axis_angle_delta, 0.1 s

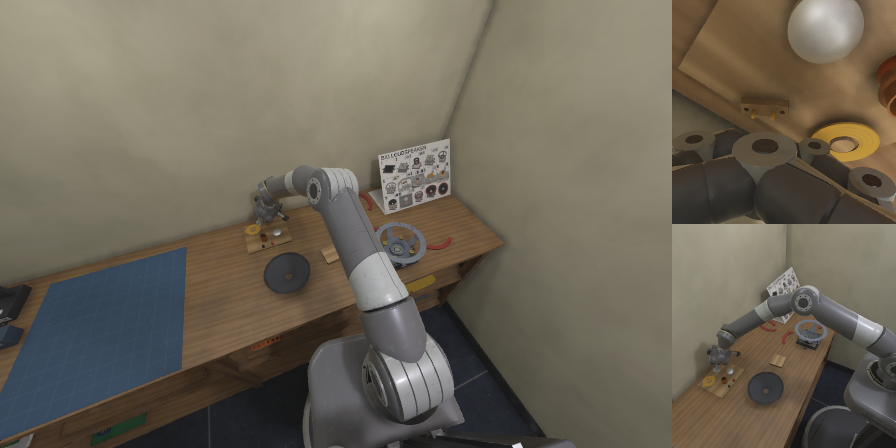R 801 324 55, 34 29 -90, -76 64 -8, 13, tips 0 -40 170, 30 -53 61, 0 -4 167, -30 -55 58. Base. Camera 17 141 864, 64 -13 -75, -20 -98 0

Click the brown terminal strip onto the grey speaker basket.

position: -0.1 0.1 -1.2; rotation: 0.56 0.72 0.41 1.2; gripper: 1.5; thumb: 0.0 -0.2 -0.1; index: 0.0 0.1 0.0; middle: 0.0 0.0 -0.1; ring: 0.0 0.1 0.0
base: 0.0 0.0 0.0
